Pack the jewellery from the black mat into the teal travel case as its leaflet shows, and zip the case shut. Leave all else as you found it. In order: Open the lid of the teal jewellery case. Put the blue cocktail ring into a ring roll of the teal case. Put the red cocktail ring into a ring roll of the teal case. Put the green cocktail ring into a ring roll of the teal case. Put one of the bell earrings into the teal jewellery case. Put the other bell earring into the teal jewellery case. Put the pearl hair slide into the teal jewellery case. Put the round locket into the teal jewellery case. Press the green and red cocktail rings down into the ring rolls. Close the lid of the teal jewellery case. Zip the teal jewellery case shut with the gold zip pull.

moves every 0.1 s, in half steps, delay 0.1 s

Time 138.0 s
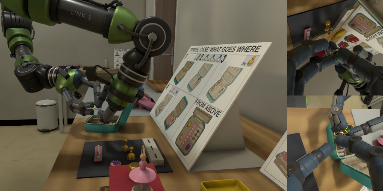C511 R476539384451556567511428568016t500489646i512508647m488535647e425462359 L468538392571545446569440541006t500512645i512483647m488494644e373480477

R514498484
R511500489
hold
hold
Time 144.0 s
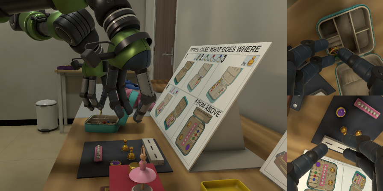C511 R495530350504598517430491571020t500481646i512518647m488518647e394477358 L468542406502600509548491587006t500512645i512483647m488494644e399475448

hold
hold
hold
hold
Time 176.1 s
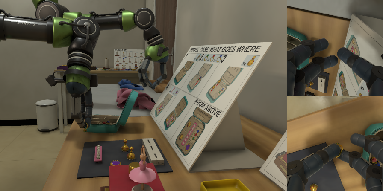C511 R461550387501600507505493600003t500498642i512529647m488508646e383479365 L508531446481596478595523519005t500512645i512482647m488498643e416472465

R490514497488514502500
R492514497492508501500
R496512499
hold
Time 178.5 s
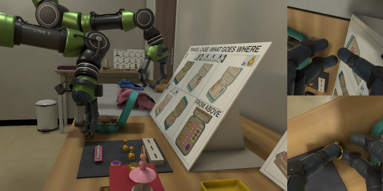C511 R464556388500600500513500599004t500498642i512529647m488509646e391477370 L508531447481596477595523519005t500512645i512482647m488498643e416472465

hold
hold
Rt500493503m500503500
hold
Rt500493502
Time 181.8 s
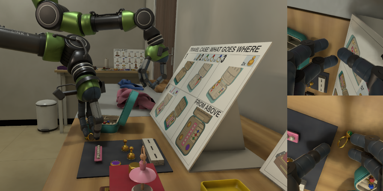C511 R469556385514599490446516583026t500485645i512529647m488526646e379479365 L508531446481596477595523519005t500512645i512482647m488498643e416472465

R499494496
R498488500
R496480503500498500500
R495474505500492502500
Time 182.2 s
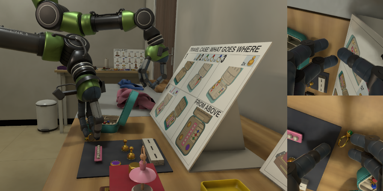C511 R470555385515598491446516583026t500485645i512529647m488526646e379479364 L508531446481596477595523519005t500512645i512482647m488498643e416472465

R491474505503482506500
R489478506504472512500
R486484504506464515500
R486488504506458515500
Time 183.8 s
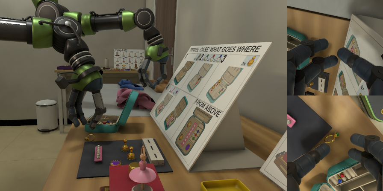C511 R465549387499600501413499549026t500485645i512529647m488526646e372480360 L508531446481596477595523519005t500512645i512482647m488498643e416472465

R494510483506462513500
R493514481506458515500
R494514483506460513500
R495516493505470509500
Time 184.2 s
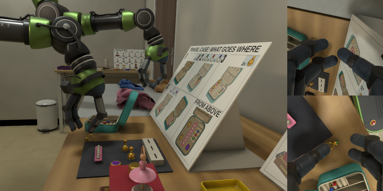C511 R464551384491600502405490531026t500485645i512529647m488526646e372480360 L508531446481596477595523519005t500512645i512482647m488498643e416472465

R496516503503482506500
R497514510
R498508516
R498506518
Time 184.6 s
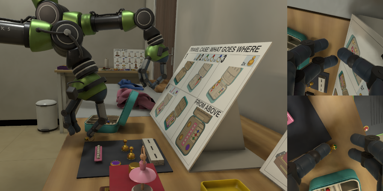C511 R464554385487599503403487520026t500485645i512529647m488526646e373480361 L508531446481596478595523519005t500512645i512482647m488498643e416472465

R500506516
R500508514
R502508514
R502508512
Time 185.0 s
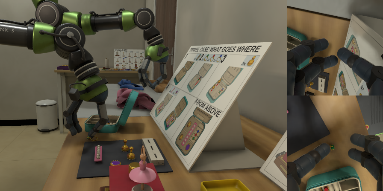C511 R464556388487599503403487520026t500485645i512529647m488526646e374480361 L508531446481596478595523519005t500512645i512482647m488498643e416472465

R502508512
R502506512
R500504514
R500500514
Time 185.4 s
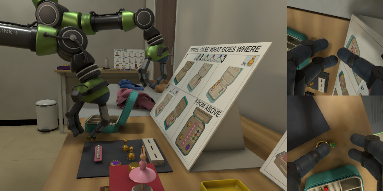C511 R465557390487599503403487520026t500485645i512529647m488526646e376480362 L508531446481596478595523519005t500512645i512482647m488498643e416472465

R502498514
R501494510
R501490506500502500500
R500482500499512496500
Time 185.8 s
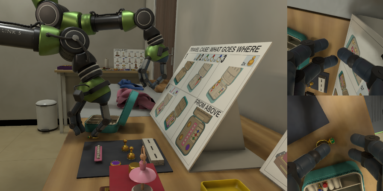C511 R465556392487599503403486521026t500485645i512529647m488526646e377480362 L508531446481596477595523519005t500512645i512482647m488498643e416472465

R501474496497522490500
R501472492494532485500
R501470490494538483500
R501474490494536485500
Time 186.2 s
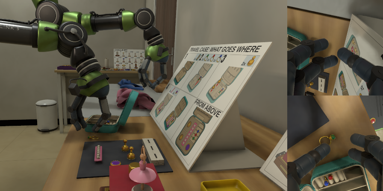C511 R466552391494600502407494536026t500485645i512529647m488526646e375480362 L508531446481596477595523519005t500512645i512482647m488498643e416472465

R501480494496528486500
R499488496497516492500
hold
hold
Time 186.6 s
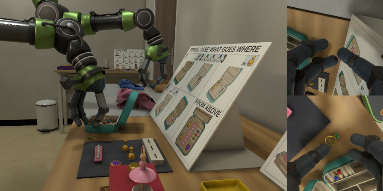C511 R466549390500600500412500548026t500485645i512529647m488526646e373480361 L508531446481596477595523519005t500512645i512482647m488498643e416472465

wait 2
Rt500499500m500501500
Rt500491503i500507502m500507502
Rt500474505i500519503m500523504
Rt500453503i500535502m500533503
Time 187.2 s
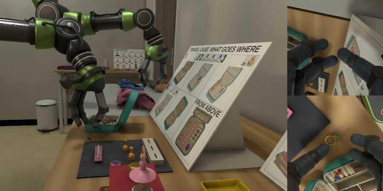C511 R466549390500600500412500548033t500480647i512532648m488529647e373480361 L508531446481596477595523519005t500512645i512482647m488498643e416472465

Rt500451498i500536499m500541498
Ri500525497
Rt500481495i500515497
hold
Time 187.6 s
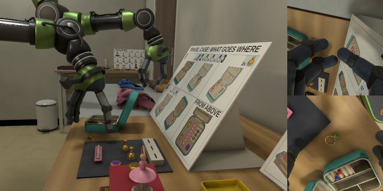C511 R466549390500600500412500548122t500430647i512569648m488570648e374480361 L508531446481596477595523519005t500512645i512482647m488498643e416472465

hold
R498500500500502500500t500504500i500496500m500496500
Rt500512500i500488500m500488500
R498500498500504500500t500512500
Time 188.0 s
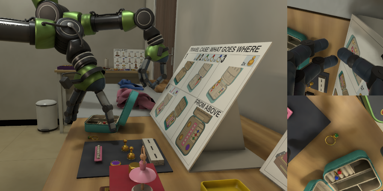C511 R466549390500600500412500548126t500426646i512573647m488572647e374480361 L508531446481596477595523519005t500512645i512482647m488498643e416472465

R498502498500504500500t500511499i500490499m500490499
R498502498500506500500t500511499i500490499m500490499
R498504498500508500500t500511500i500489500m500489500
R496504501500508500500t500512500i500488500m500488500
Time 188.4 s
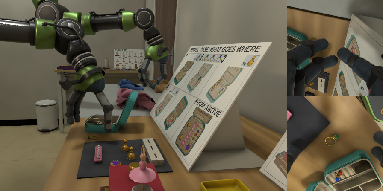C511 R466550390500600500414500551096t500443645i512557647m488556646e374480362 L508531446481596477595523519005t500512645i512482647m488498643e416472465

R496504501500508500500t500513497i500488499m500487498
R496502499500508500500t500512493i500488495m500488494
R496502499500508500500t500513487i500488490m500487488
R496504499500508498500t500512487i500487485m500488486
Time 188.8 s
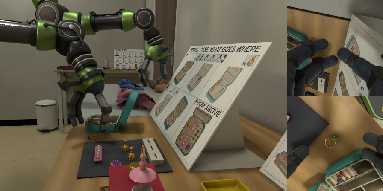C511 R466551390500600500416500555070t500456643i512544645m488543645e374480362 L508531446481596477595523519005t500512645i512482647m488498643e416472465

R498504498500508498500t500511490i500489488m500489489
R498504498500508500500t500511495i500490493m500490495
R498502498500508500500t500510498i500490498m500490498
R496504499500508500500t500513500i500487500m500488500
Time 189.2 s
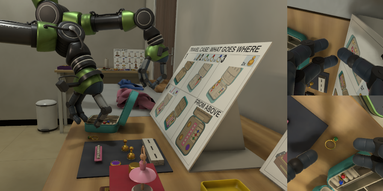C511 R465552389500600500419500559039t500472630i512528631m488527631e375480362 L508531446481596477595523519005t500512645i512482647m488498643e416472465

R496504499500508500500t500505500i500494500m500495500
R496504499500508500500t500505498i500496499m500496499
R496502499500508500500t500503500i500497500m500497500
R496504499500508500500t500505498i500496499m500496499
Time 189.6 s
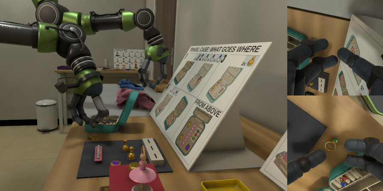C511 R465552389500600500422500562022t500480629i512520631m488520631e375480362 L508531446481596477595523519005t500512645i512482647m488498643e416472465

R496504499500506500500t500510495i500492497m500492497
R498504498500508500500t500501500i500498500m500499500
R498502498500508500500t500505498i500495498m500495498
R498502498500508500500t500496504i500501502m500502502
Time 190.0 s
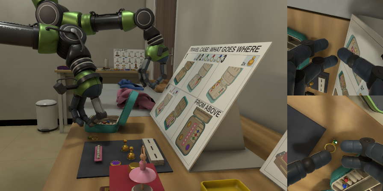C511 R465553389500600500425500566010t500487627i512514629m488514629e376480363 L508531446481596477595523519005t500512645i512482647m488498643e416472465

R496502499500506500500t500497502i500501501
R496502499500504500500
Rt500498501
R498502498500502500500
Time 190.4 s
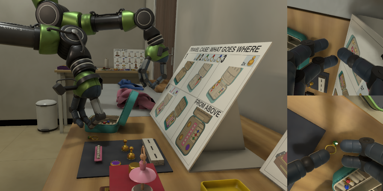C511 R464554389500600500427500569014t500484629i512515630m488515631e376480363 L508531446481596477595523519005t500512645i512482647m488498643e416472465

hold
hold
R498498500
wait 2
R498506500
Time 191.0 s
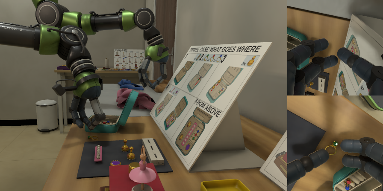C511 R464554389500600500428500569015t500483630i512515630m488516631e376480363 L508531446481596477595523519005t500512645i512482647m488498643e416472465

R498514498500498500500
R500522498500496500500
R500528498500494500500
R500528500
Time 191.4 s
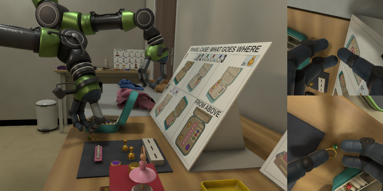C511 R464557389500600500427500568015t500483630i512515630m488516631e377480363 L508531446481596477595523519005t500512645i512482647m488498643e416472465

R498524500
R498518500
R498512500
hold
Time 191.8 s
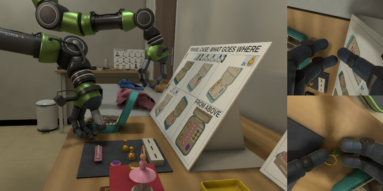C511 R464561389500600500426500567015t500483630i512515630m488516631e378480363 L508531446481596477595523519005t500512645i512482647m488498643e416472465

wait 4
R498500498
R498502498
hold
R498502500
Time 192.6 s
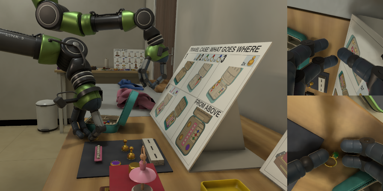C511 R464562389500600500426500567014t500484629i512515630m488516631e378480364 L508531446481596477595523519005t500512645i512482647m488498643e416472465

R498502500
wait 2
Rt500505500i500495500m500495500
hold
Rm500495500
Rt500504501i500495500m500495500
Rt500504501i500495500m500495500
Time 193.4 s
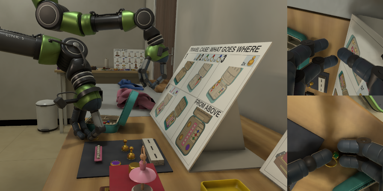C511 R465562389500600500426500567006t500488629i512511630m488511631e378480364 L508531446481596477595523519005t500512645i512482647m488498643e416472465

Rt500504501i500495500m500495500
Rt500499500i500500499m500499500
Rt500501498i500500499m500498498
Rt500502498i500500499
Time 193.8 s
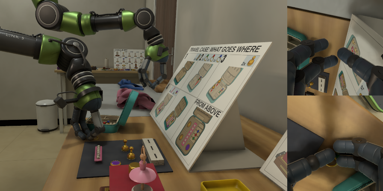C511 R465562389500600500426500567000t500491629i512507630m488508631e378480364 L508531446481596477595523519005t500512645i512482647m488498643e416472465

hold
Rt500503499i500499500m500498499
Rm500497499
Ri500499500
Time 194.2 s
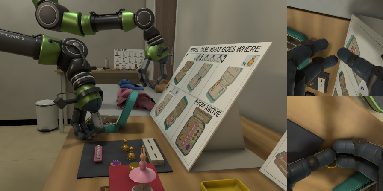C511 R464562389500600500426500567000t500492628i512507630m488508630e378480364 L508531446481596477595523519005t500512645i512482647m488498643e416472465

hold
hold
hold
R498502500
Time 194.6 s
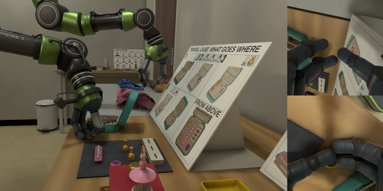C511 R464562389500600500426500567000t500492628i512506629m488508631e378480364 L508531446481596477595523519005t500512645i512482647m488498643e416472465

hold
hold
R498500498
hold
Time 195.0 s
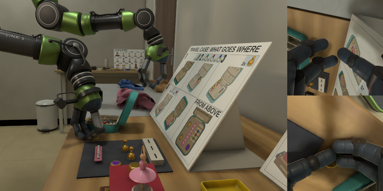C511 R464562389500600500426500567000t500492628i512506629m488508631e378480364 L508531446481596477595523519005t500512645i512482647m488498643e416472465

hold
hold
R498498500
R498496500
R498492500
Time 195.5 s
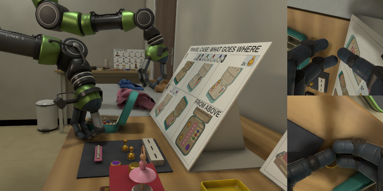C511 R464562389500600500426500567000t500492628i512506629m488508631e378480364 L508531447481596477595523519005t500512645i512482647m488498643e416472465

R500486500t500501500m500496498
R500478500
R500468500
R498462500
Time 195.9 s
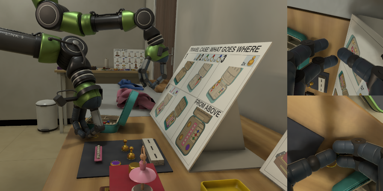C511 R465559389500600500426500567000t500493628i512506629m488508631e377480363 L508531446481596477595523519005t500512645i512482647m488498643e416472465

R498458500
R498464500
R498472498
R498484498
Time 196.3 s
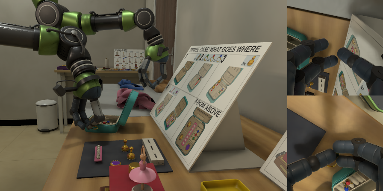C511 R465554389500600500426500567000t500493628i512506629m488508631e376480363 L508531446481596477595523519005t500512645i512482647m488498643e416472465

Ri500499500m500495497
hold
hold
R501486504
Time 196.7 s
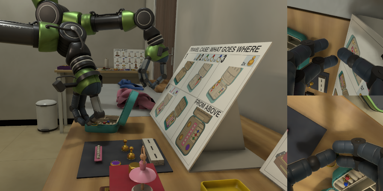C511 R464552388500600500426500567000t500493628i512505629m488508631e375480362 L508531446481596477595523519005t500512645i512482647m488498643e416472465

R501470508502500498500
R504454514506504497500
R506448515514508496500
R508452513524516495500
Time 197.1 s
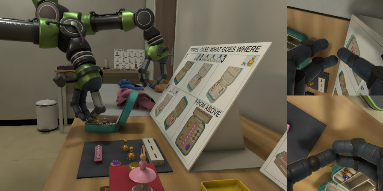C511 R465548390501600501426500568000t500493628i512505629m488508631e375480362 L508531446481596477595523519005t500512645i512482647m488498643e416472465

R508462511531522494500
R505476507537528493500
R505484505543532492500
R505490505543534492500
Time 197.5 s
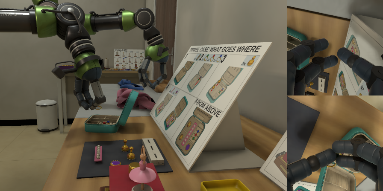C511 R467541392506598520436489576000t500492628i512505629m488508631e372480360 L508531446481596477595523519005t500512645i512482647m488498643e416472465

R505492505543534492500
R505492505544536494500
R504494503544536494500
R505494505544538496500
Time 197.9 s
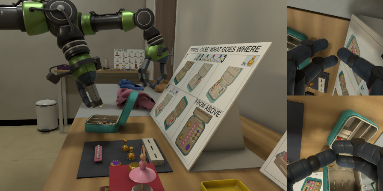C511 R468539394517589542452470583000t500492628i512505629m488508631e367480359 L508531446481596477595523519005t500512645i512482647m488498643e416472465

R503494506542538496500
R503494506542538498500
R503496506540538501500
R503498506541538503500
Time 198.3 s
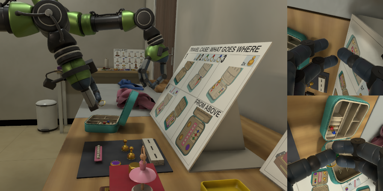C511 R469538395528578556468452582000t500492628i512505629m488508631e364480358 L508531446481596477595523519005t500512645i512482647m488498643e416472465

R505498507541540503500
R503498508541540505500
R503498508539540505500
R503498508539540507500
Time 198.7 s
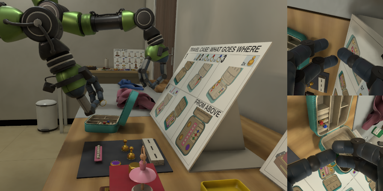C511 R471538397543561566490430571000t500492628i512505629m488508631e360479358 L508531446481596478595523519005t500512645i512482647m488498643e416472465

R503500508539540507500
R503500508538540509500
R503500508538540509500
R503500508538540511500
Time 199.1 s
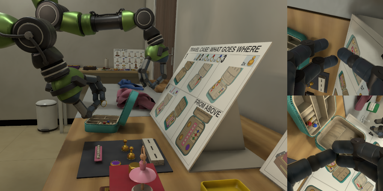C511 R472537398557548566509416553000t500492628i512505629m488508631e357479358 L508531446481596478595523519005t500512645i512482647m488498643e416472465

R503502508536538511500
R501502506525526507500
R499500504513514504500
hold
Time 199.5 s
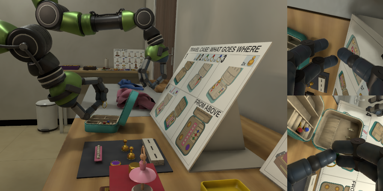C511 R473537399567540562522409535000t500492628i512505629m488508631e356479357 L508531446481596478595523519005t500512645i512482647m488498643e416472465

R498498500
hold
hold
R501500504513514504500
R501500506523528509500
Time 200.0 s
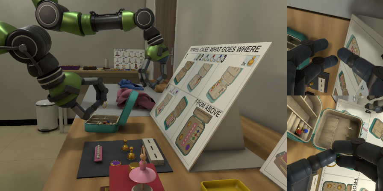C511 R473537399569539561524408532000t500492628i512505629m488508631e356479357 L508531446481596478595523519005t500512645i512482647m488498643e416472465

R501502510532536512500
R503502510536538513500
R503504510536540515500
R503504510537540517500 L496498501
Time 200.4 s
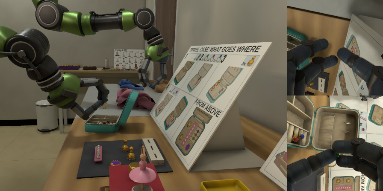C511 R474538401578533553534406508000t500492628i512505629m488508631e355479356 L508531446481596478595523519005t500512645i512482647m488498643e416472465

R503504510537540519500 L490500499496500501500
R503504510537538519500 L480502501490498499500
R505502509535538520500 L462504501480496501500
R504502512535538520500 L446506503472494502500
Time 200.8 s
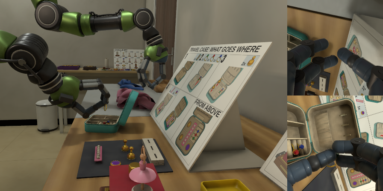C511 R475539402585532542542411482000t500492628i512505629m488508631e355479356 L507531446481595475595524519005t500512645i512482647m488498643e414473466

R504502512535538522500 L432510501464494503500
R504504512535538522500 L427510500460494501500
R505504509535538522500 L428510491460494501500
R505504509533538524500 L435508482464494501500
